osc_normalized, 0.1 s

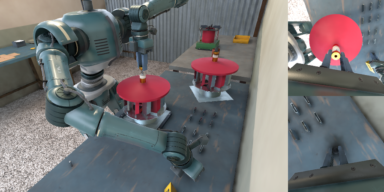R 586 -209 17, 15 40 -90, 94 -35 0, 16. L 283 3 279, 0 0 -100, 91 -41 0, 27. Base. Camera 663 -596 561, -46 72 -52, 86 51 -6

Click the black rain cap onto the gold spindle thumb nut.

[0.000, 0.000, 0.000, 0.000, 0.000, 0.000, 1.00, 0.000, 0.000, -0.011, 0.000, 0.000, 0.000, 1.00, 0.000, 0.000, 0.000]
